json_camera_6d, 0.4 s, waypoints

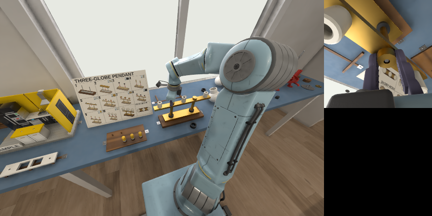R 61 -42 641, 0 72 69, -27 66 -70, 25. Base. Camera 1429, 0 -72 -69
{"arm": {"position": [0.061, -0.042, 0.641], "rotation": [0.963, 0.186, -0.195, -0.269, 0.664, -0.698], "gripper": 0.025}, "base": [0.000, 0.000, 0.000]}

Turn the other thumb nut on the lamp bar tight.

{"arm": {"position": [0.071, -0.037, 0.637], "rotation": [0.427, 0.623, -0.655, -0.904, 0.294, -0.310], "gripper": 0.007}, "base": [0.000, 0.000, 0.000]}
